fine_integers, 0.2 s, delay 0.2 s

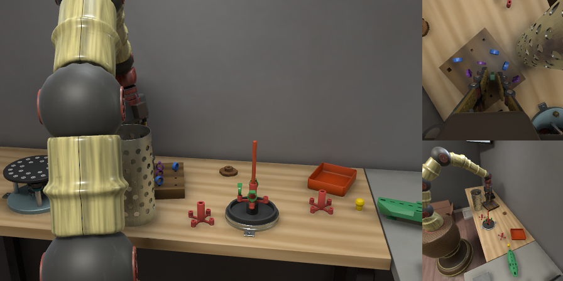R 628 -74 71, -14 -17 -98, -75 66 0, 19. Base. Camera -527 -82 606, 91 -14 -38, -15 -99 0
62807,-7383,7082,12096,-26759,1404,1937,0,0,0

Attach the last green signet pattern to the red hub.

62884,-7442,6099,12107,-26778,1424,638,-8,2,0
